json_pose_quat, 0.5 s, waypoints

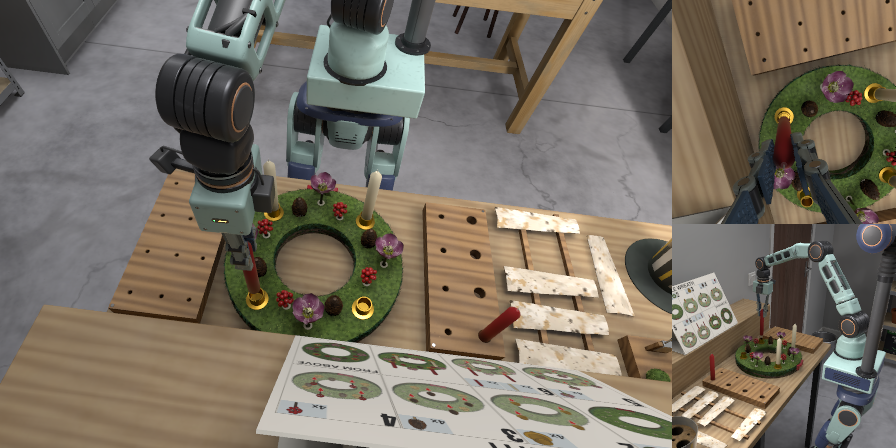R 575 -125 196, 0 0 -100, -100 -4 0, 21. Base. Camera 853 7 716, -56 0 -83, -11 99 7
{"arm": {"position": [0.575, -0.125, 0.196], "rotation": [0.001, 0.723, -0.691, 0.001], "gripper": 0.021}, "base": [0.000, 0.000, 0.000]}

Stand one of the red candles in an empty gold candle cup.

{"arm": {"position": [0.576, -0.124, 0.173], "gripper": 0.015}}
